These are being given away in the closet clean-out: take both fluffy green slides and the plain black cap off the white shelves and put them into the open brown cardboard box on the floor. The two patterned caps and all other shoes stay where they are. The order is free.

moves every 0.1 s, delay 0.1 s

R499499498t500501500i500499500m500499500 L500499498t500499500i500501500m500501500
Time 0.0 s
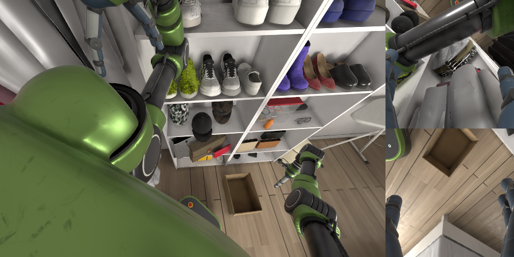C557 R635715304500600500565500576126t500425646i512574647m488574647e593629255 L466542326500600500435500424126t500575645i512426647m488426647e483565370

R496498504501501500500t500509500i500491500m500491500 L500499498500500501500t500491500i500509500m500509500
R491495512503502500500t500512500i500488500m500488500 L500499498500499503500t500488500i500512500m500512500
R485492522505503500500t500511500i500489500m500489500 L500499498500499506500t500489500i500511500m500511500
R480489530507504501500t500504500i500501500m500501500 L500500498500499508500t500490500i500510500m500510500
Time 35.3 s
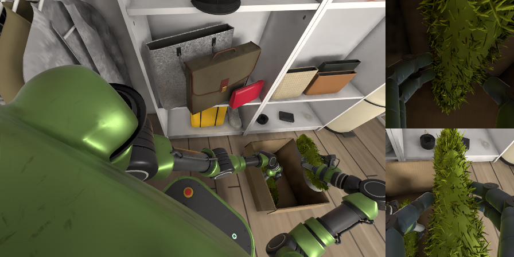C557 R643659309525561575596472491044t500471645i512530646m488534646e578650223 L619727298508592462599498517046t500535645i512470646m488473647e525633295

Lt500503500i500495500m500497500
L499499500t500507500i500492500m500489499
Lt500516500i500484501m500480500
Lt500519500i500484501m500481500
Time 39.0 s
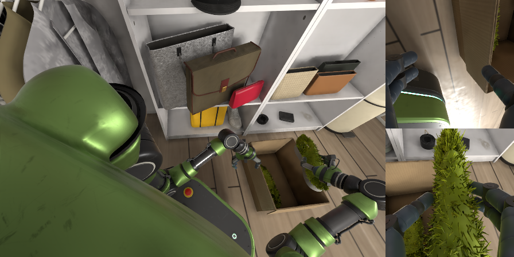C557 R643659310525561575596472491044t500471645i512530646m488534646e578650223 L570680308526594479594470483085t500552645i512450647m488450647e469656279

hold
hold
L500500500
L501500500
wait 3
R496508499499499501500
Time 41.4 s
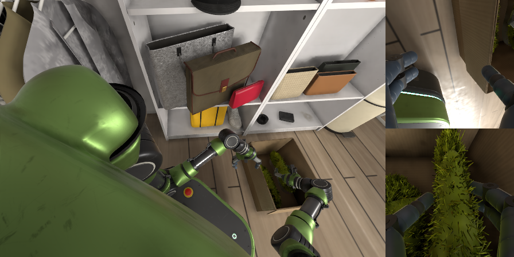C557 R642718315515572568597475505044t500471645i512530646m488534645e583647229 L570680308526594479594470483085t500552645i512450647m488450647e469656279

R507520504
R503517501
R500514500
hold
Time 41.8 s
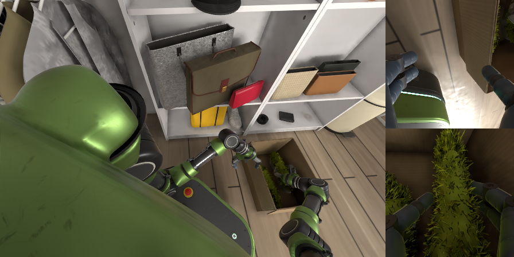C557 R644725317516572568596473505044t500471645i512530646m488534645e589643234 L570680308526594479594470483085t500552645i512450647m488450647e469656279

hold
R500500500
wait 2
R500499500499500500500
hold
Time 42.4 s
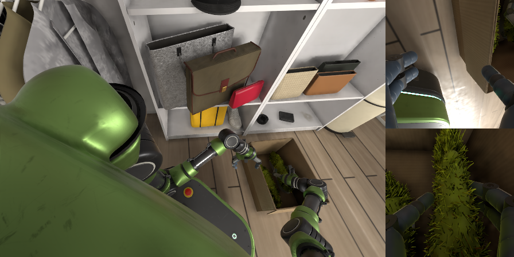C557 R644727317516572568596473505044t500471645i512530646m488534645e590642235 L570680308526594479594470483085t500552645i512450647m488450647e469656279

hold
hold
Rt500512497i500490498m500492499
R500500500t500501500i500499500m500499500
Rt500499500i500501500m500501500
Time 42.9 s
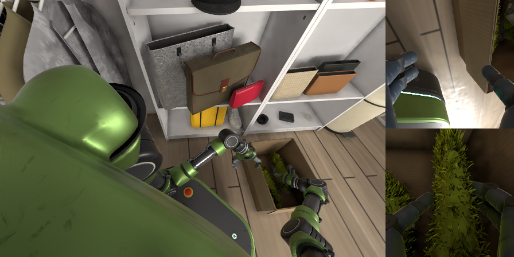C557 R645727317516572567596473505045t500471645i512530646m488535646e590642235 L570680308526594479594470483085t500552645i512450647m488450647e469656279

Rt500498500i500502500m500502500
Rt500497500i500503500m500503500
Rt500491500i500508500m500508500
Rt500480500i500517501m500518500
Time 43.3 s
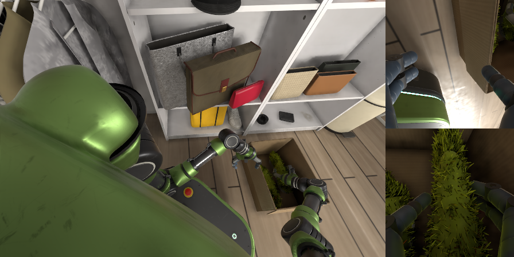C557 R644727317516572567596473505053t500466645i512533646m488538646e591642235 L570680308526594479594470483085t500552645i512450647m488450647e469656279

Rt500478500i500516501m500519500
Rt500488500i500511500m500510500
R499499500t500497500m500501500
R499495501t500502500m500495500
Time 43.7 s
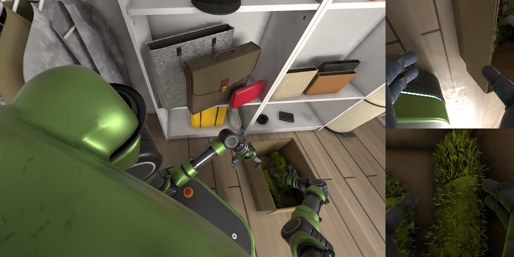C557 R645727317516572567596473505090t500446645i512551647m488555646e591642235 L570680308526594479594470483085t500552645i512450647m488450647e469656279

R499488502
R497479503501500499500
R494470505502498499500i500499500
R487462507504496498500
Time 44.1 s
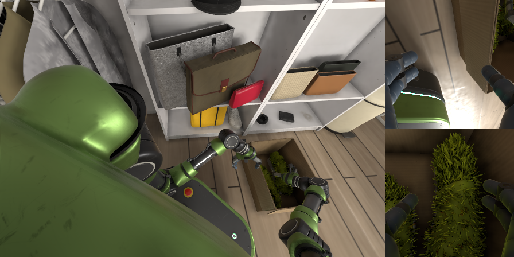C557 R644723318517572567596473505086t500448645i512551646m488551646e589643234 L570680308526594479594470483085t500552645i512450647m488450647e469656279

R479454512506494496500
R470447515508491494500
R463440518510489493500
R460434521511487492500
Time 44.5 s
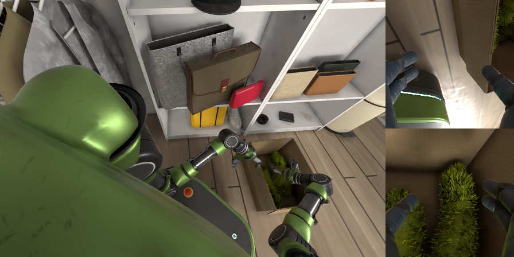C557 R637708322515567573594468510085t500448645i512551646m488551646e581648230 L570680308526594479594470483085t500552645i512450647m488450647e469656279

R460429521512487491500
R462426522513486490500
R463425521513486489500
R464424521513487489500
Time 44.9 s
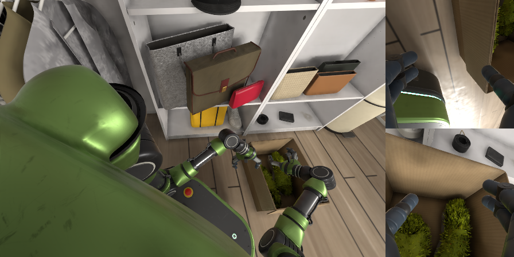C557 R625685329510555583588456519085t500448645i512551646m488551646e573651227 L571680308526594479594470482085t500552645i512450647m488450647e469656279

R463425520513487489500
R462425519514487489500
R461425519514486489500
R460425518514486489500
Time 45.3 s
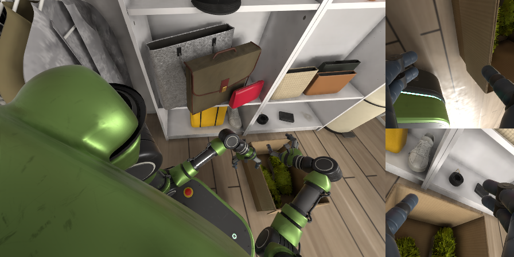C557 R612660336503542591578443524085t500448645i512551646m488551646e570652227 L571680308526594479594470483085t500552645i512450647m488450647e469656279

R460426518514487489500
R459426516515487489500
R459426516515487488500
R459426515515487488500
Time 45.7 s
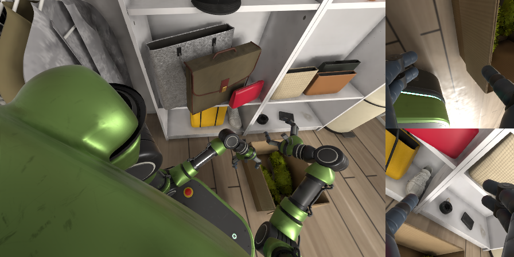C557 R599635342494527596567430524085t500448645i512551646m488551646e570651231 L571680308526594479594470483085t500552645i512450647m488450647e469656279

R459426514514488489500
R459426513514488489500
R458426513514488489500
R457426512515488488500
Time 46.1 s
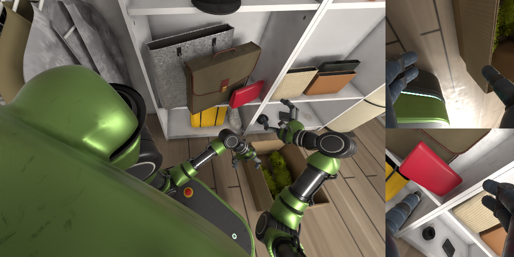C557 R585611346483514598554418520085t500448645i512551646m488551646e571648239 L571680308526594479594470483085t500552645i512450647m488450647e469656279

R457426512515489488500
R456426511515489489500
R456426510515489489500
R456427510515489489500
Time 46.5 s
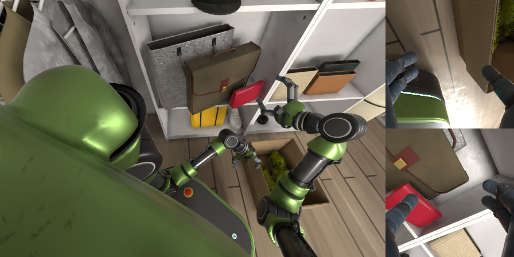C557 R571587350472500596540409512085t500448645i512551646m488551646e572641252 L571680308526594479594470483085t500552645i512450647m488450647e469656279

R456428510514489489500
R456431510513490489500
R457435510513490490500
R458440511512491490500
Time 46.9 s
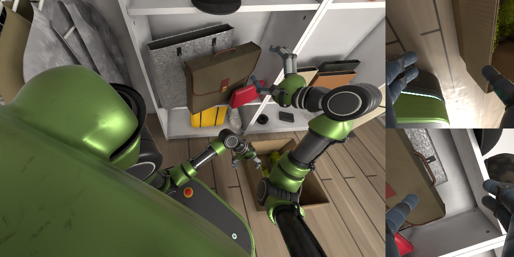C557 R557563354460490591527404502085t500448645i512551646m488551646e572631266 L571680308526594479594470483085t500552645i512450647m488450647e469656279

R461446512510491491500
R463453513508492491500
R466460513507493492500
R469467514506494493500
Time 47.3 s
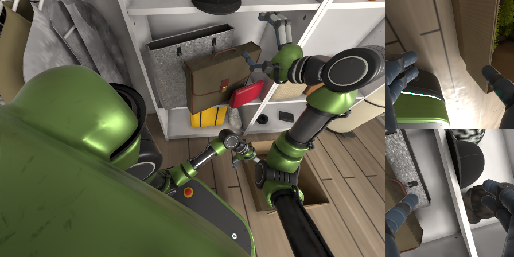C557 R544546358450485585517402493085t500448645i512551646m488551646e568619279 L571680308526594479594470483085t500552645i512450647m488450647e469656279

R472474515504494494500
R476480516503495494500
R480485514502496495500
R486490511
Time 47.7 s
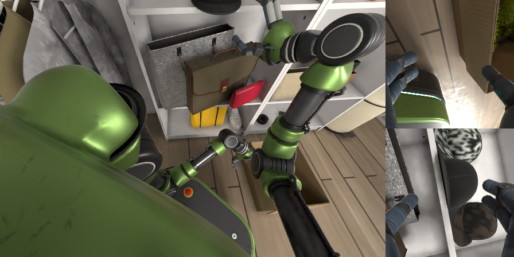C557 R534538363443485581511401489085t500448645i512551646m488551646e564610286 L571680308526594479594470483085t500552645i512450647m488450647e469656279

R492495506501498498500
hold
hold
R500499499
